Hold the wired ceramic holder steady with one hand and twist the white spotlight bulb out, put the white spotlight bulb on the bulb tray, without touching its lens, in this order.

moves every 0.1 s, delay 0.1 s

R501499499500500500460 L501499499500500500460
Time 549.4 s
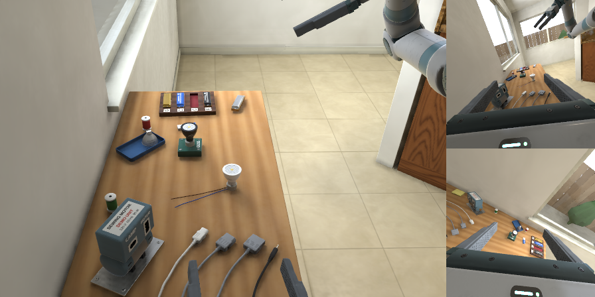C536 R537578491413550501483469593128e630608533 L506625348485507599598513514128e579673262

R501502498499500500460 L500499503499500499460
R499507497498499499460 L498499509497500498460
R497516495496497498478 L495499522493501496470
R494526493494496497500 L492499535490501493500
R492537490491495496500 L489501549487502491500
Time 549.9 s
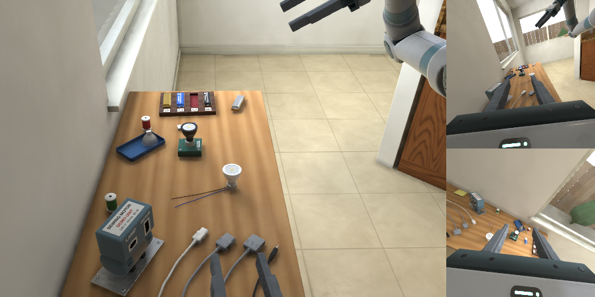C536 R536582490414551497480472594066e631612533 L505625354486513598599510512058e574670263

R489547487489494496500 L488503559485502490500
R488553485489493495500e520532489 L488507566485503490500e445475537
R487557484489492494500e520530488 L490510568486504490500e449477544
R487557483489493494500e518526489 L492514569488505491500e456480550
R487557482490494494500e516523489 L494517569490506492500e463483551
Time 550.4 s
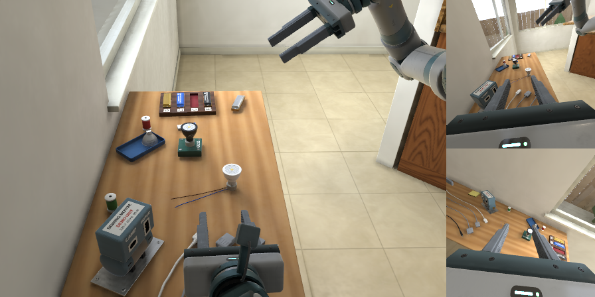C536 R530603485419556481470489595066e638624529 L500628381495533594600498506058e553661277

R487557480491495495500e513520490 L496520568492507494500e470487553
R487557480492495495500e510516492 L498523567494507496500e477491554
R487557479493496495500 L500527567496508497500e484495554
R486556479495497495500 L502530566497508498500e489497553
R486556478497499495500 L503533565499509500500e494500552
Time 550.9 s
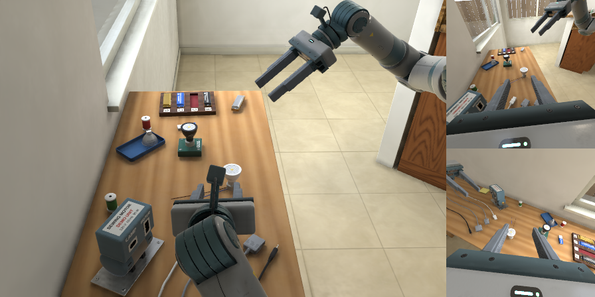C536 R524627477425559469463502593066e642630525 L499638408508541591600491495058e544657298

R486555477499500495500 L504535563501509501500e498502552
R486554475500502496500 L506537561503510502500e502503551
R486553474502503496500 L507539560504510503500e505503551
R487549475503504497500 L508539556504510504500e507502548
R488542477505505497500 L509537551505509505500
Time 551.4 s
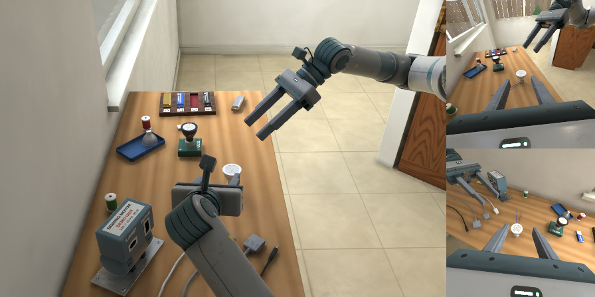C536 R518650468428564471466504594066e638631526 L500653434520539590598494481058e544658318

R491533481505505498500 L508532541505508505500
R493523486504504499500 L507524531504506504500
R496513491503503500500 L504515518
R499506495 L503507509501501502500
hold
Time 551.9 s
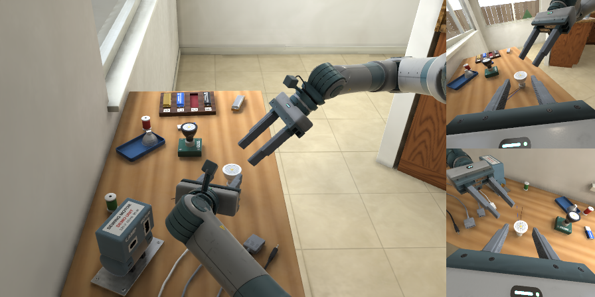C536 R515660463428566478471500596066e630633526 L503663446526536590596499473058e546658329

hold
hold
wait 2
R501498498 L502498499
R501497498 L502498498
L502498498
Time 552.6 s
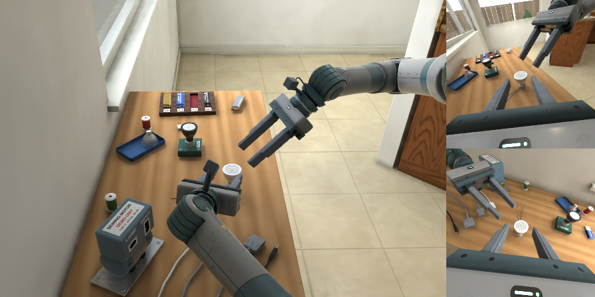C536 R515660462428566479471500596066e630633526 L503663446525536590596500473058e547658329

hold
hold
L501499500
L502504502
L503510505
L504520510
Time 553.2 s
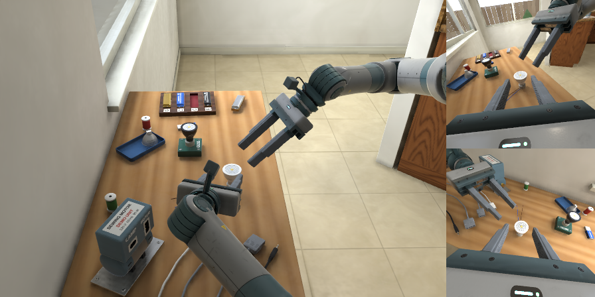C536 R515659462428566479471500596066e630633526 L503664447525536590596500473058e547658329

L505528515
L506532521
L507532524500500500500
L508527527
L508523527
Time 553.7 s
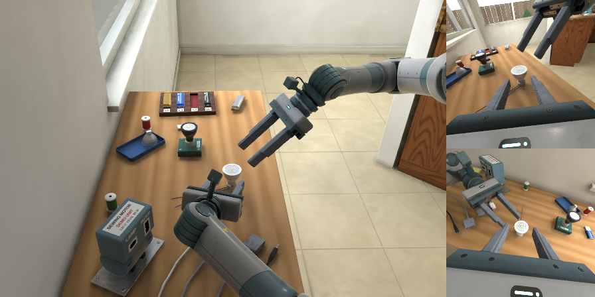C536 R515659462428566479471500596066e630633526 L505676455526535590596500473058e550659336

L508516524
L507512518
L504506511
hold
hold
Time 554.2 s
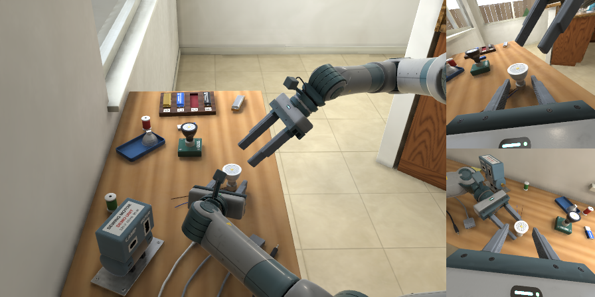C536 R515659462428566479471500596066e630633526 L507681463526536590596500473058e552658343

hold
L501499499500500500460
L502499499500500500460
L502499499500500500460
L502499499500500500473
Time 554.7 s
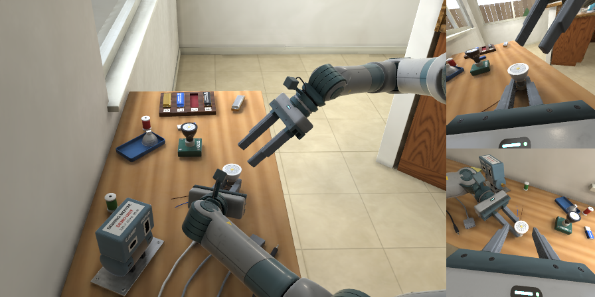C536 R515659462428566479471500596066e630633526 L507681463526536590596500473027e552658343

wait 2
R499503499
R496507499
R491514498500500499500
R487520498
R484522496
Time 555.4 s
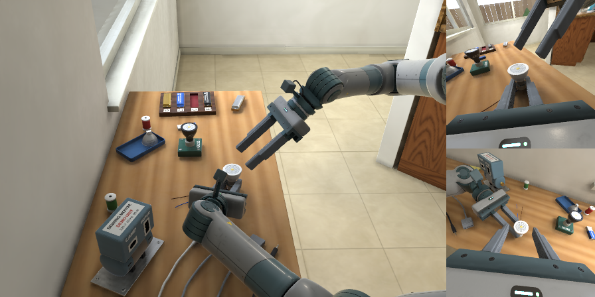C536 R512663462429567479471500596066e628635525 L507681463525536590596500473027e552658343

R482521495
R484516494
R487512495
hold
hold
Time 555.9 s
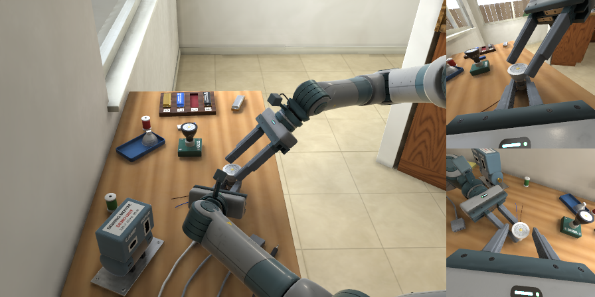C536 R506670461429567479471500596066e623641522 L507681463526536590596500473027e552658343

hold
R501499499
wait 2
R501499499500500500460
R501499499500500500460
R501499499500500500460
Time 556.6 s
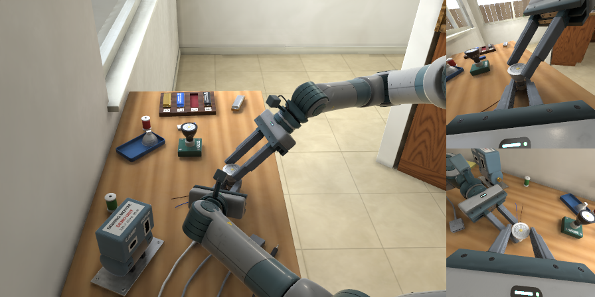C536 R506671460429567478471500596049e623641522 L507681463525536590596500473027e552658343

R501499499500500500490
R501499499500497500490
R501499499500493500490
R501499499500488500500e500470515
R502499498501483500500 L501498499
R502499498501479500500
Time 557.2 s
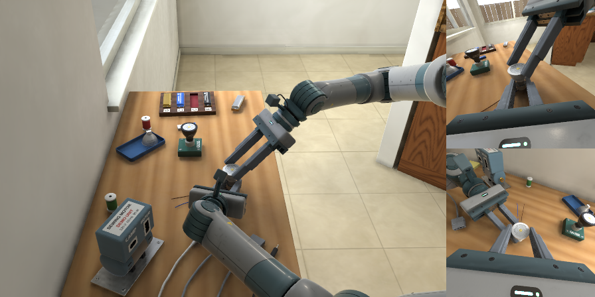C536 R506671460431567472463501593049e623634525 L507681463525536590596500473027e552658343

R502499498501477500500
R502500498501477500500
R502500499501477500500
R502500500501478500500
R502500500501478500500
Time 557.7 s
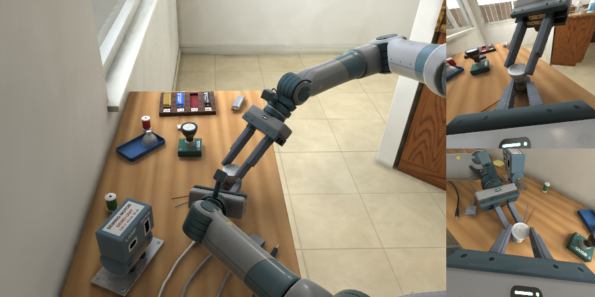C536 R506671460443566452436500577049e618615532 L507681463525536590596500473027e552658343

R502500500501477500500
R502500500501477500500
R502500499501476500500
R502500499501477500500
R502500498501476501500
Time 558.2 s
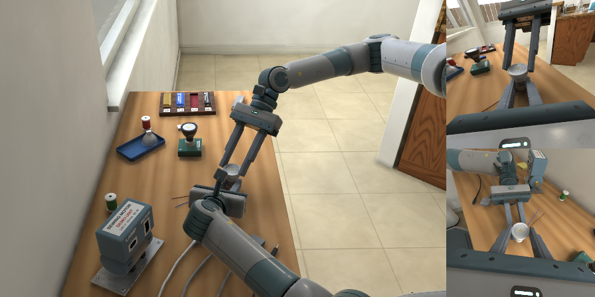C536 R506671460461566436415501552049e612622530 L507681463525536590596500473027e552658343

R502500498501476501500
R502499498501478501500
R502499498501481501500
R502498498501486501500
R502497499
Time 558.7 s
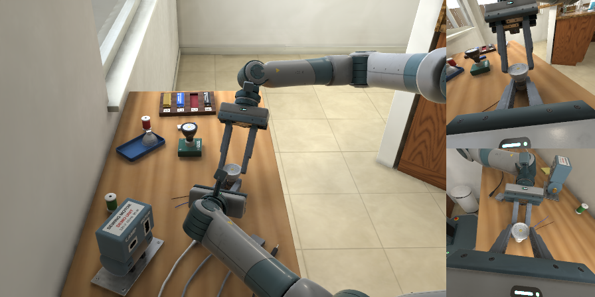C536 R506671460482566427403500524049e601630525 L507681463525536590596500473027e552658343

R502495499
R502492499500500500500
R501492499500502500500
hold
hold
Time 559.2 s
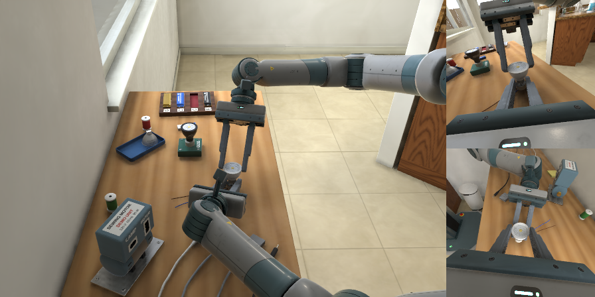C536 R506669460484566427402500521049e601629525 L507681463526536590596500473027e552658343

R501498499
L501499499
hold
R501497499
R501492499
R500485500501499500500 L501499499500500500531
R493481503505496501500
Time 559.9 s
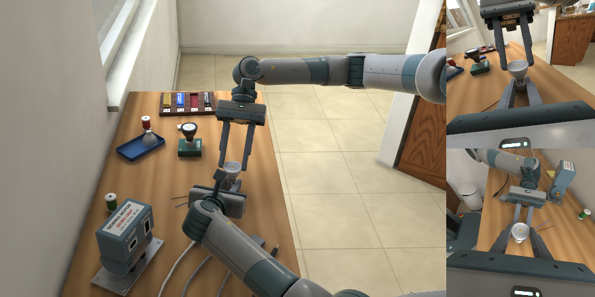C536 R506667460484566427402500521049e601628525 L507681463526536590596500473032e552658343

R484481508509493503500
R474485512514490505500
R468491515517487506500 L501498498
R465494518520486506500 L500495493
R464496519521486506500 L498492487
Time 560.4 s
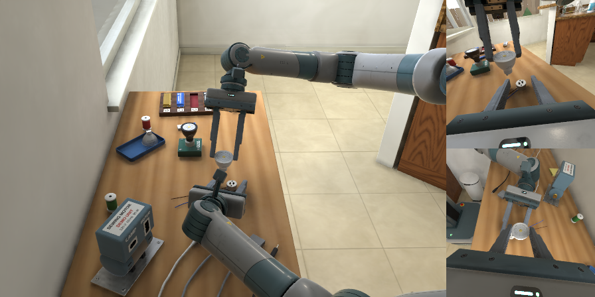C536 R498662464489576436401493509049e586627521 L507681463526536590596500473058e552658342

R463496519521486507500 L495486475499500501500
R463496519521486507500 L492479466496500501500
R462497519521485507500 L489471457491500503500
R462497519521485507500 L489465454485501504500
R462498520521485507500 L489463455482501505500
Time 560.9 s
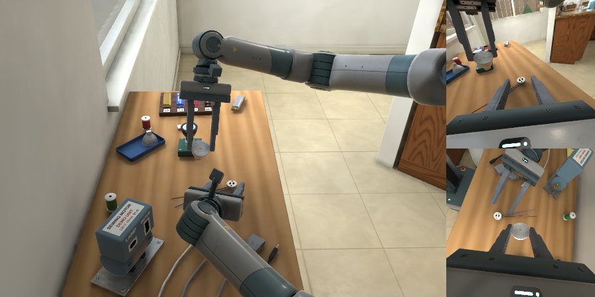C536 R482661472493590458402485485049e567623512 L504674451524542588596500473058e546657331

R462499520521485507500 L491466460482501505500
R462500521521486507500 L493473468486500504500
R461501520521486507500 L495480477490500503500
R461501520521485507500 L498488486
R460502520521485508500 L500493493497501501500
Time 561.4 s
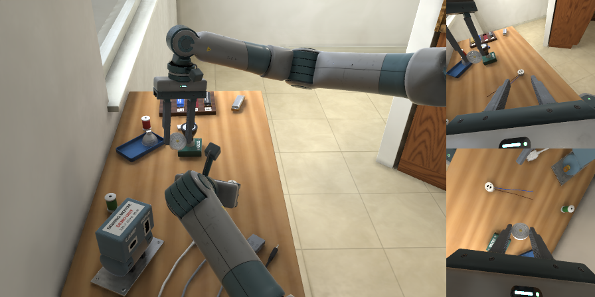C536 R467662481491598483409485461049e553617504 L500663438521560577596500473058e537647322

R460503520520485508500 L501497497
R460503520520485508500
R460504521521485507500
R460504520521485507500
R462504518520486507500
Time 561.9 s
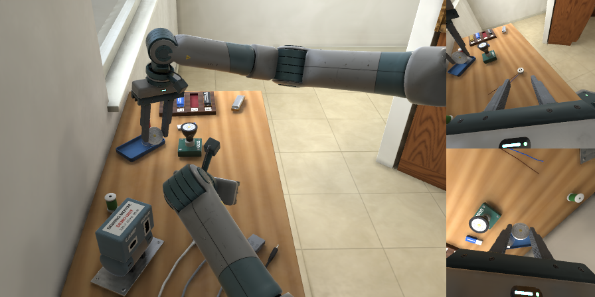C536 R450663489483598508421491439049e544613496 L500662437522562576596500472058e537646322

R466503516518487507500
R474502512514490506500
R482502509510493504500
R490501505
hold
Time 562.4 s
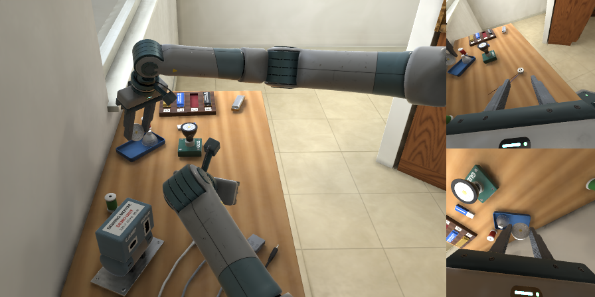C536 R438665495474593524432500427049e540612492 L500662437522561576596500472058e537646322

R499499500501499501500
hold
hold
R501503499
R501509499
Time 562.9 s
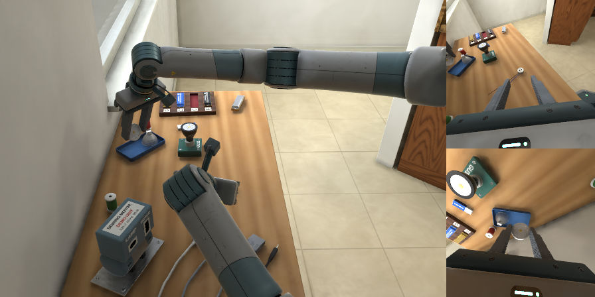C536 R437665496472593525432500426049e540612492 L500662437522561576596500472058e537646322

R500518499
R500525499e498515491
R499528499
R499526499
R500520499
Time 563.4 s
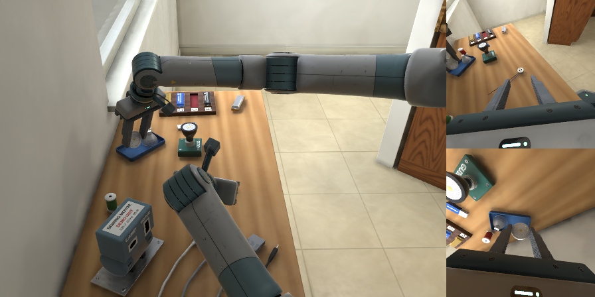C536 R436674496473593525432500426049e540616489 L500662437522561576596500472058e537646322

R501514499
hold
hold
hold
hold
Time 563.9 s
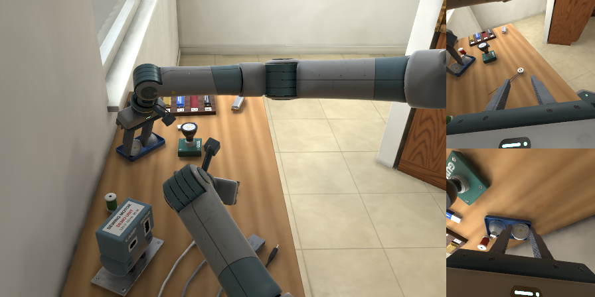C536 R436679496472593525432500426049e540618489 L500662437522561576596500472058e537646322

hold
hold
hold
R502498498
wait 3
R501498499500500500510
hold
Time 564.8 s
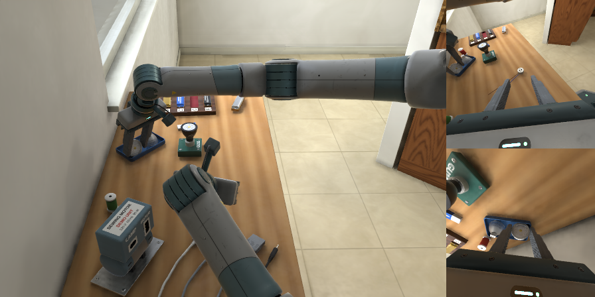C536 R436679495473593525432500426053e540618489 L500662437522561576596500472058e537646322

hold
hold
R502497499
R502493499
R502486499
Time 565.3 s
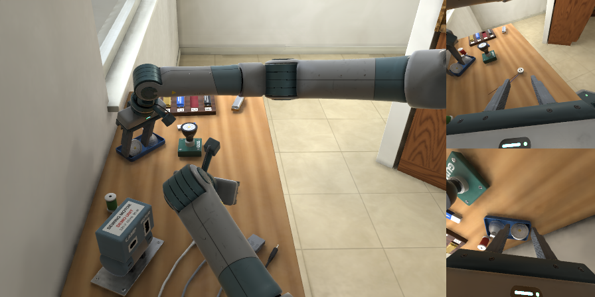C536 R436678495473593525432500426059e540618489 L500662437522561576596500472058e537646322

R501474499
R502463499500500501500
R503454498501498506500
R507451496501497512500
R509454496502496517500
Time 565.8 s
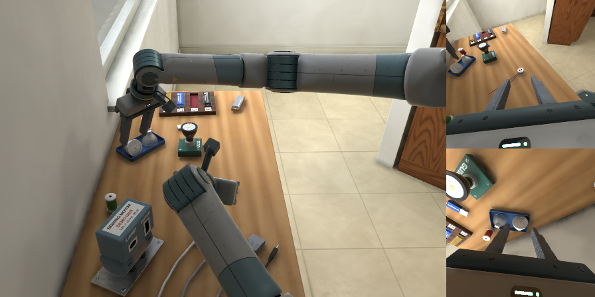C536 R437665495467591526434497425059e542614494 L500662437522561576596500472058e537646322

R510458495501495519500
R510465494501495519500e531506530
R509470493501495517500
R507477494501496513500
R505482496501497510500
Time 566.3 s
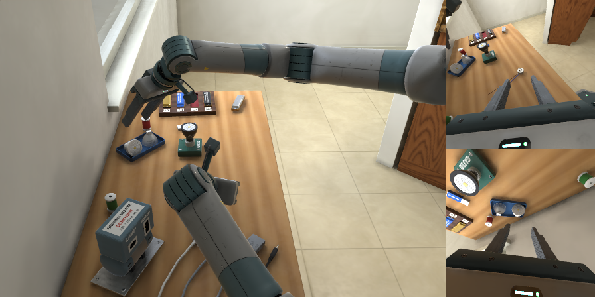C536 R440651493444579525441483421059e555615507 L500662437522561576596500472058e537646322

hold
R503494498
hold
hold
hold
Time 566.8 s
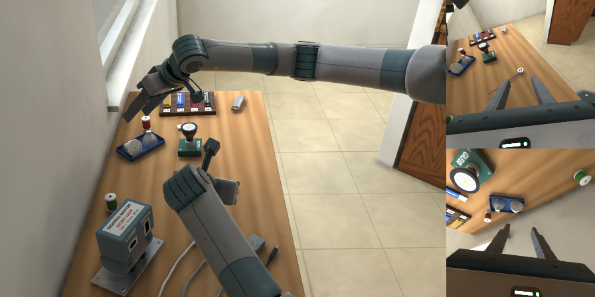C536 R441649493440576524443481420059e558615509 L500662437522561576596500472058e537646322

hold
hold
hold
hold
hold
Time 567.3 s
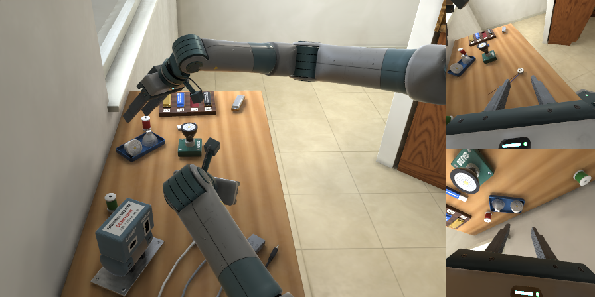C536 R441649493440577524443481420059e558615509 L500662437522561576596500472058e537646322

hold
hold
hold
hold
hold
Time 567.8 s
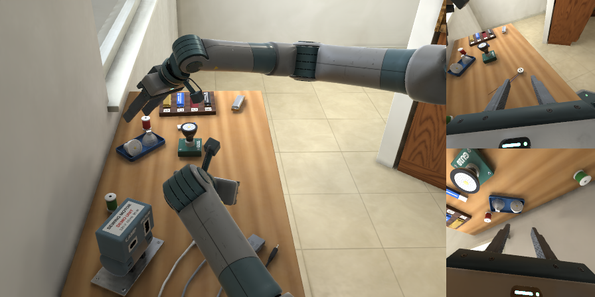C536 R441649493440577524443481420059e558615509 L500662437522561576596500472058e537646322

done
